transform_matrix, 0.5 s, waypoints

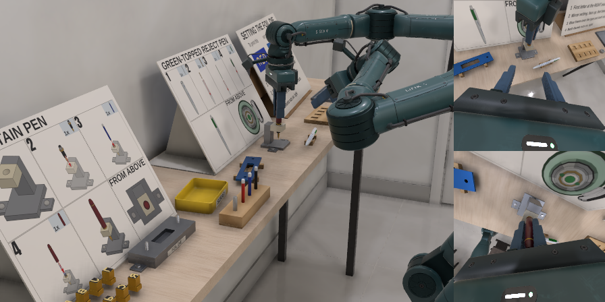R 578 -89 96, 0 0 -100, 55 -84 0, 15. L 439 -11 161, 65 -41 -64, -52 -85 0, 56. Camera 145 1498 579, 32 -88 -34, -94 -34 0
right matrix: 0.837 0.547 -0.003 0.578 0.547 -0.837 -0.004 -0.089 -0.005 0.002 -1.000 0.096; gripper: 0.015
left matrix: 0.546 -0.524 0.654 0.439 -0.332 -0.852 -0.405 -0.011 0.769 0.004 -0.639 0.161; gripper: 0.056

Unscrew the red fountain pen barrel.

right matrix: 0.846 0.534 -0.002 0.578 0.534 -0.846 -0.004 -0.089 -0.004 0.002 -1.000 0.095; gripper: 0.019
